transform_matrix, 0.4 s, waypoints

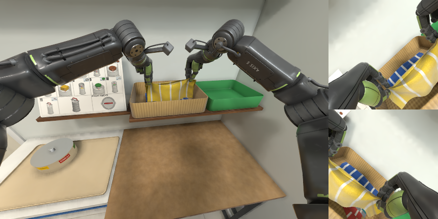R 601 -210 1279, 25 4 -97, 96 15 25, 0, tips 16 34 124, 23 51 124, 7 46 125, -10 43 56, -22 42 51. L 603 -17 1272, 24 -4 -97, -95 18 -24, 0, tips 18 -37 124, 23 -52 125, 3 -46 125, -10 -43 56, -22 -42 51. Base. Head -9 34. Camera 112 -15 1450, 81 -12 -57, -15 -99 0
right matrix: -0.152 0.957 0.246 0.601 0.988 0.146 0.040 -0.210 0.003 0.249 -0.969 1.279; gripper: 0.000; thumb: 0.016 0.034 0.124; index: 0.023 0.051 0.124; middle: 0.007 0.046 0.125; ring: -0.010 0.043 0.056; little: -0.022 0.042 0.051
left matrix: -0.185 -0.953 0.239 0.603 -0.983 0.181 -0.039 -0.017 -0.006 -0.242 -0.970 1.272; gripper: 0.000; thumb: 0.018 -0.037 0.124; index: 0.023 -0.052 0.125; middle: 0.003 -0.046 0.125; ring: -0.010 -0.043 0.056; little: -0.022 -0.042 0.051
base: 0.000 0.000 0.000
head: -0.150 0.602

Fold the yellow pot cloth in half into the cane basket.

right matrix: -0.152 0.958 0.245 0.605 0.988 0.146 0.041 -0.210 0.003 0.249 -0.969 1.272; thumb: 0.017 0.050 0.118; index: 0.021 0.045 0.122; middle: 0.005 0.039 0.121; little: -0.021 0.040 0.052
left matrix: -0.185 -0.953 0.238 0.606 -0.983 0.181 -0.039 -0.016 -0.006 -0.242 -0.970 1.265; thumb: 0.017 -0.053 0.118; index: 0.021 -0.043 0.122; middle: 0.005 -0.039 0.121; little: -0.021 -0.041 0.051
